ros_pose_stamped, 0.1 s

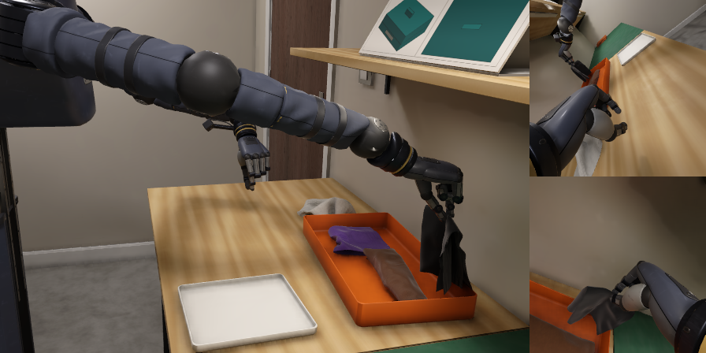R 795 -345 183, 34 -5 -94, 93 -13 35, 0, tips 16 39 125, 16 53 126, 7 45 63, -10 43 56, -22 42 51. L 509 150 96, 3 -21 -98, -12 97 -21, 10, tips 15 -29 125, 15 -65 125, 7 -44 74, -10 -40 66, -21 -39 60. Base. Camera 265 -1173 520, 20 94 -28, 98 -20 2
right_pose: {position: {x: 0.7952, y: -0.3455, z: 0.1833}, orientation: {x: 0.743, y: 0.646, z: 0.116, w: 0.132}}
right_gripper: {position: 0.0000}
right_thumb: {thumb_x: 0.0155, thumb_y: 0.0389, thumb_z: 0.1252}
right_index: {index_x: 0.0163, index_y: 0.0530, index_z: 0.1261}
right_middle: {middle_x: 0.0067, middle_y: 0.0447, middle_z: 0.0630}
right_ring: {ring_x: -0.0099, ring_y: 0.0430, ring_z: 0.0557}
right_little: {little_x: -0.0218, little_y: 0.0421, little_z: 0.0508}
left_pose: {position: {x: 0.5088, y: 0.1503, z: 0.0955}, orientation: {x: -0.059, y: 0.993, z: -0.106, w: 0.010}}
left_gripper: {position: 0.0099}
left_thumb: {thumb_x: 0.0152, thumb_y: -0.0293, thumb_z: 0.1246}
left_index: {index_x: 0.0153, index_y: -0.0648, index_z: 0.1253}
left_middle: {middle_x: 0.0065, middle_y: -0.0436, middle_z: 0.0737}
left_ring: {ring_x: -0.0098, ring_y: -0.0402, ring_z: 0.0658}
left_little: {little_x: -0.0215, little_y: -0.0392, little_z: 0.0597}
base: {forward: 0.0000, left: 0.0000, turn_left: 0.000}

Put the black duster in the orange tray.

right_pose: {position: {x: 0.7956, y: -0.3445, z: 0.1791}, orientation: {x: 0.743, y: 0.646, z: 0.116, w: 0.132}}
right_thumb: {thumb_x: 0.0175, thumb_y: 0.0630, thumb_z: 0.1152}
right_index: {index_x: 0.0212, index_y: 0.0300, index_z: 0.1161}
right_middle: {middle_x: 0.0067, middle_y: 0.0444, middle_z: 0.0631}
right_ring: {ring_x: -0.0100, ring_y: 0.0433, ring_z: 0.0556}
right_little: {little_x: -0.0214, little_y: 0.0419, little_z: 0.0512}
left_gripper: {position: 0.0097}
left_thumb: {thumb_x: 0.0152, thumb_y: -0.0290, thumb_z: 0.1244}
left_index: {index_x: 0.0154, index_y: -0.0649, index_z: 0.1253}
left_middle: {middle_x: 0.0065, middle_y: -0.0433, middle_z: 0.0737}
left_ring: {ring_x: -0.0099, ring_y: -0.0403, ring_z: 0.0651}
left_little: {little_x: -0.0215, little_y: -0.0394, little_z: 0.0595}
